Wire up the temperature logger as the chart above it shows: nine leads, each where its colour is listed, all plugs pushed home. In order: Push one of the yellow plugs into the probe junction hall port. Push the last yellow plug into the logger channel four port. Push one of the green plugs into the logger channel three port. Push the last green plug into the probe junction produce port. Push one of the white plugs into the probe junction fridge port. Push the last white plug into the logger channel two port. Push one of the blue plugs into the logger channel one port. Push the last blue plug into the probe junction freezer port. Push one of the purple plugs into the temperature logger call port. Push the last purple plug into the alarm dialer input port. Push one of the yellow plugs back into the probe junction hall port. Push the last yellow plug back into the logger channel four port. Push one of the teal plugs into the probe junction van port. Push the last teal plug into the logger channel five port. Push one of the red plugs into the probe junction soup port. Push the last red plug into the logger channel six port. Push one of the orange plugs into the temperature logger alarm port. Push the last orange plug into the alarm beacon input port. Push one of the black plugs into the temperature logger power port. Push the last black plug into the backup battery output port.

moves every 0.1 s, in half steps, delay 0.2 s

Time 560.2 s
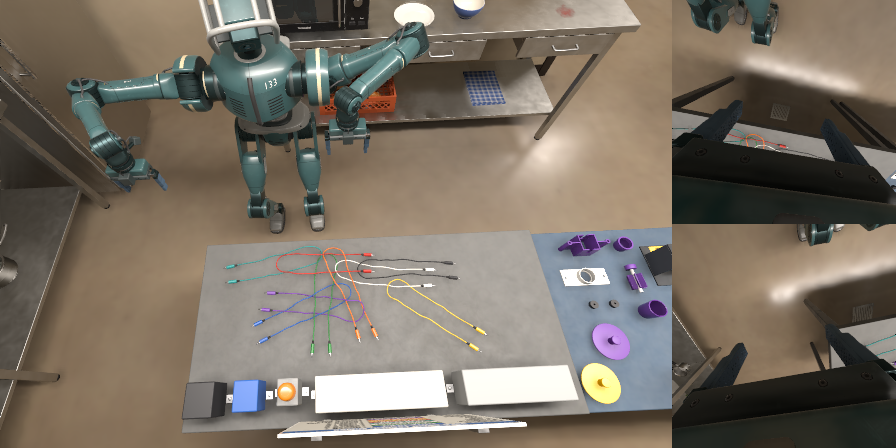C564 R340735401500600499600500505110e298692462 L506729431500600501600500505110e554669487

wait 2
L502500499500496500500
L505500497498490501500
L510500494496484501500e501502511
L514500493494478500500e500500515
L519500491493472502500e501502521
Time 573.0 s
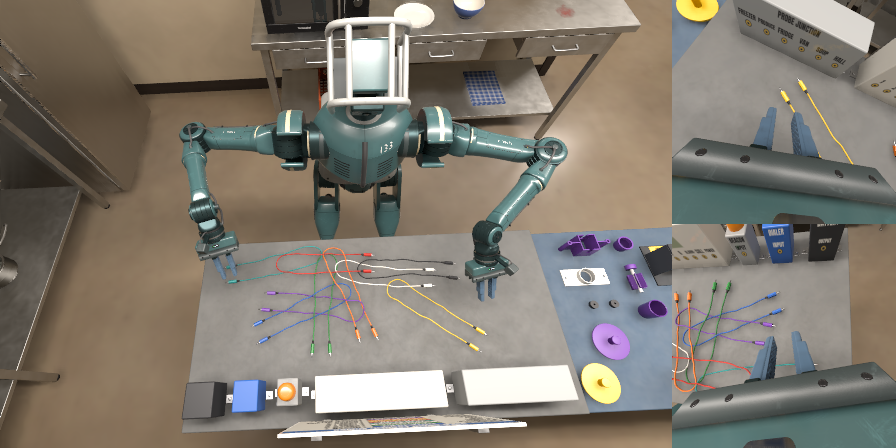C564 R415747330520576439405500469022e383714435 L606762310523577440407501464023e644702391

L459554432500442500500
L467550442500450500500
L480540456500460500500
L492532472500472502500
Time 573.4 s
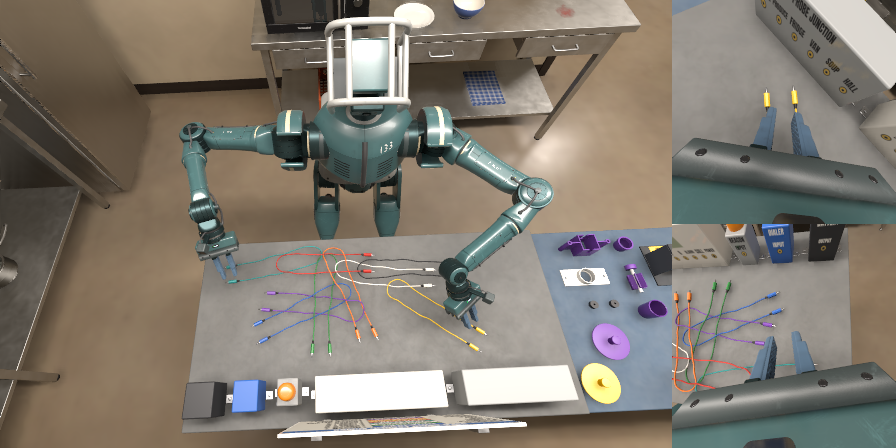C564 R415747329520576439405500469022e383714435 L597773295546576455430500428023e624707365

L498518486500484502500
hold
hold
L502500500
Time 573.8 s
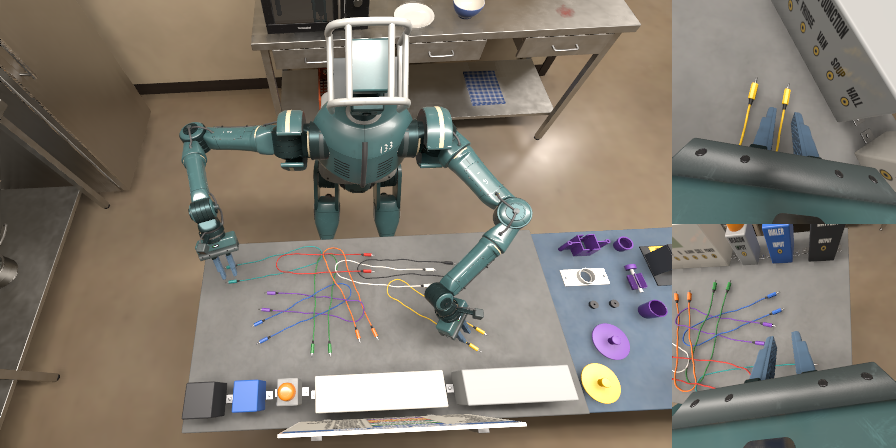C564 R415747329520576439405500469022e383714435 L595779290553577464444500417023e617711360

hold
hold
L514504488
L526510478
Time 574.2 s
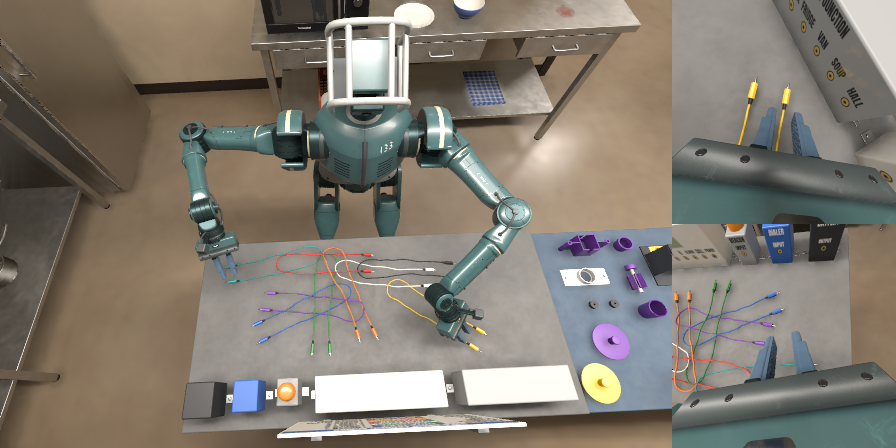C564 R415747330520576439405500469022e383714435 L596779290553577464444500417023e617711360

L532520474
L530530476500502500500
L526532480
L518530486
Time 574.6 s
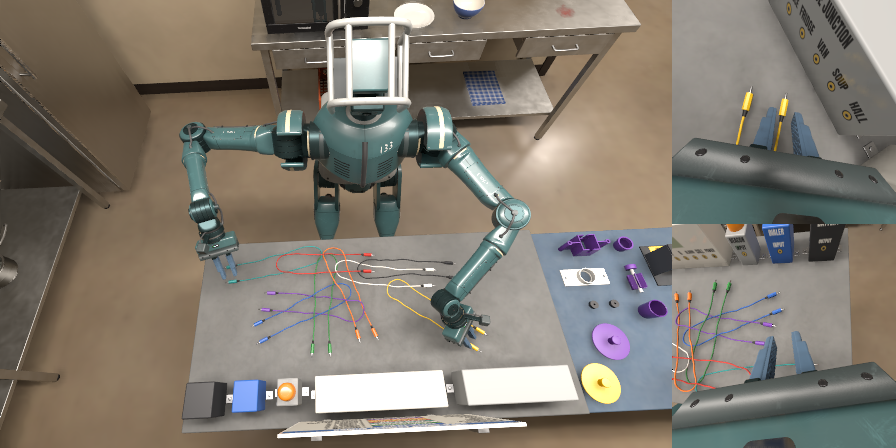C564 R415747330520576439405500469022e383714435 L602783285553577464444500417023e616713360

L512524492
L506516494
L504508498
hold
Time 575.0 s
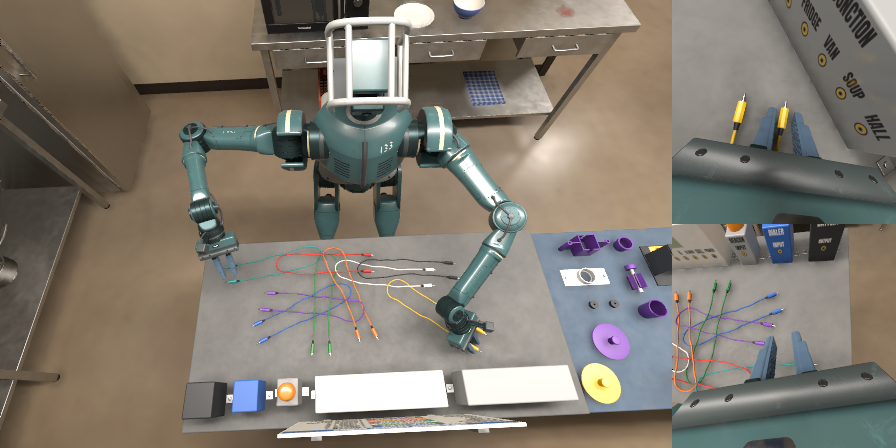C564 R415747330520576439405500469022e383714435 L605788283553577464443500418023e615716360

hold
L500500500500500500477
hold
hold
hold
